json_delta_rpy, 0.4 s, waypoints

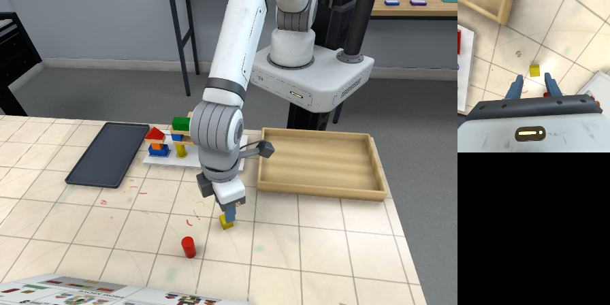R 634 264 66, -1 -1 -100, 36 93 -1, 45. Base. Camera 847 527 566, -47 -53 -71, -72 70 -4

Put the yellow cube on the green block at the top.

{"arm": {"position": {"x": 1.5, "y": 1.9, "z": -45.3}, "rotation": {"roll": 0.2, "pitch": -0.2, "yaw": -0.1}}, "base": {"forward": -0.1, "left": 0.1, "turn_left": 0.0}}
